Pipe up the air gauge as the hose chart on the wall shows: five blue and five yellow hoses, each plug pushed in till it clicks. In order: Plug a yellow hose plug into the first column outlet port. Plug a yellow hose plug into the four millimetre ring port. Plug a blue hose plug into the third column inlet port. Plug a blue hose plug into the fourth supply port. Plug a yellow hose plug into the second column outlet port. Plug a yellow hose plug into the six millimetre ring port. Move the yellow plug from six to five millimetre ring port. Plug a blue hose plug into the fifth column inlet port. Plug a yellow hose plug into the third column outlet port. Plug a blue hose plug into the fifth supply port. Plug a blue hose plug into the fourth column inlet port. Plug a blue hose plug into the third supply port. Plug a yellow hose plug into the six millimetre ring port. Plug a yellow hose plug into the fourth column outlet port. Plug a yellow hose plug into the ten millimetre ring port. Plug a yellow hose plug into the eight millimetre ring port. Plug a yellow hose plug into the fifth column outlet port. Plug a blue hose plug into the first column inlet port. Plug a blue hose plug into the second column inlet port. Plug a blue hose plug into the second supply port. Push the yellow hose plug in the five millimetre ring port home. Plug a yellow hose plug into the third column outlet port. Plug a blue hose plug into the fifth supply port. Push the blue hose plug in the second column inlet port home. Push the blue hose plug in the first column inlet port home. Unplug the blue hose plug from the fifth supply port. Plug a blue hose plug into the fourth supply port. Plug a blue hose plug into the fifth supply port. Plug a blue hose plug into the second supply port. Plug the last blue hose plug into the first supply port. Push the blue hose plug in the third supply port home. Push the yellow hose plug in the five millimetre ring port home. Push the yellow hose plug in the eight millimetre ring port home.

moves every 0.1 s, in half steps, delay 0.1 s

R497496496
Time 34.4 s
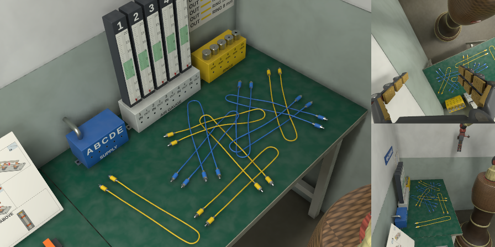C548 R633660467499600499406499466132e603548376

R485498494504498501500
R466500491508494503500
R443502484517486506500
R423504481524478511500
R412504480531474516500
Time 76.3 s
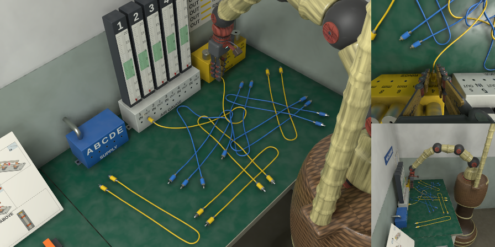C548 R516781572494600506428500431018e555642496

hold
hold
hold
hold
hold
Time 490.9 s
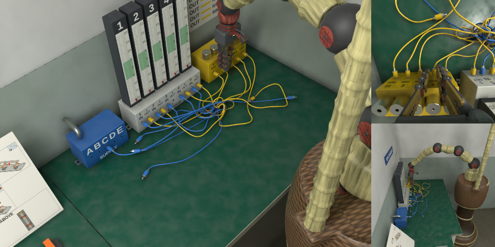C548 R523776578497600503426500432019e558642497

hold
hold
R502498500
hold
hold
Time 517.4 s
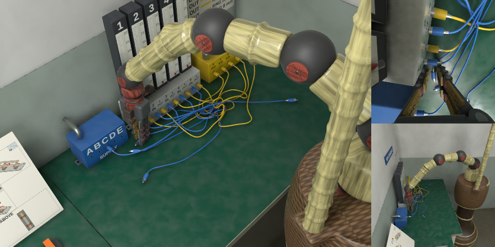C548 R441791503497600496583500445022e509652461

R504498497500500500478
hold
hold
hold
hold
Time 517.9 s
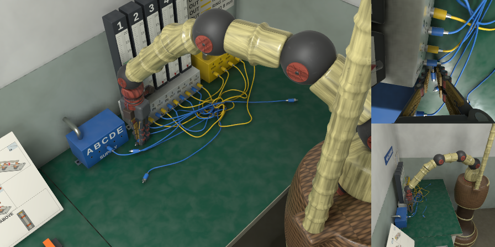C548 R441791503498600496583500445015e509652461

hold
hold
hold
hold
hold
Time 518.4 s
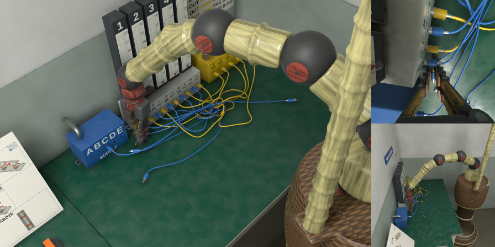C548 R441791503497600496583500445012e509652461

R499478492
R496462486500506500500
R496462482500532502500
R499478482500558500500
R500488484500572500500
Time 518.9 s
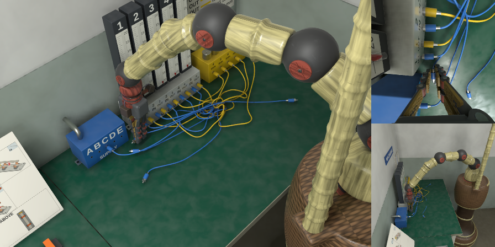C548 R440785501496600496573500432012e510647459

R496490484500576500500
R498492484500576500500
R498492484500576500500
R500492484500576500500
R498492486500576500500
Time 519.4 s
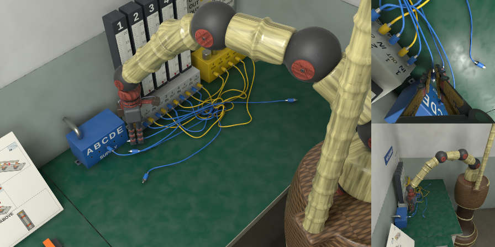C548 R439784497496600500511500401012e509644456

R496490486498576502500
R494490487498576502500
R492490487500576500500
R488490486500572500500
R484488486500554500500
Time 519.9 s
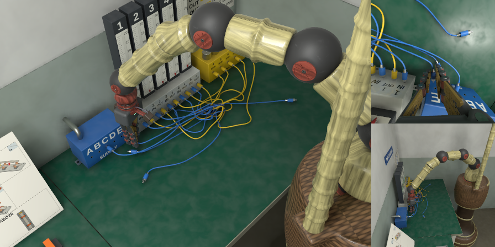C548 R437783493497600503444500417012e508643453

R484488488500532500500
R489490491
R495492495500504502500
hold
hold
